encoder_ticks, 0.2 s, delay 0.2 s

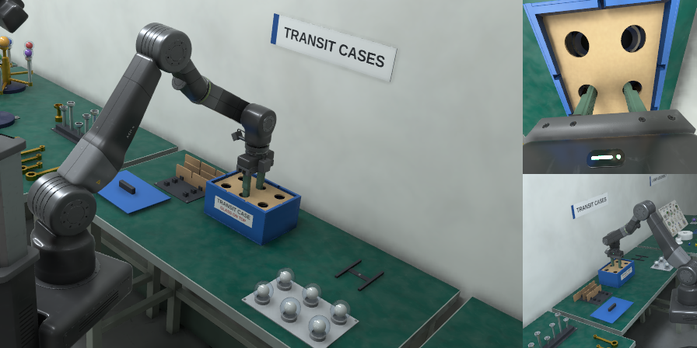R joints 21 46 73 -1 60 -93, 566 -271 902, 1 -1 -100, 95 -31 2, 46. Torso joints 428. Base. Camera -908 -827 1729, 84 31 -44, 39 -91 11
2292,2569,2881,2042,2729,991,46,428,0,0,2048

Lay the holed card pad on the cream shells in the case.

2296,2602,2882,2049,2704,984,42,428,0,0,2048
